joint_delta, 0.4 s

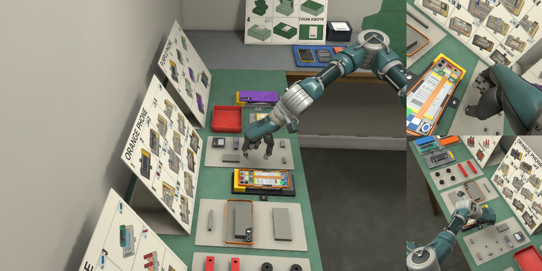R joints 115 52 -119 115 69 -53 58, 546 -130 54, -1 0 -100, 97 25 -1, 25, tips 15 19 124, 16 74 125, 6 43 74, -10 40 66, -21 39 60. Torso joints 559. Base. Camera 379 825 833, 27 -76 -59, -94 -33 -2

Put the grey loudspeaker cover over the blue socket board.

R500523483415558544377490t500507500i500489500m500500500r500500500l500500500 B500500500
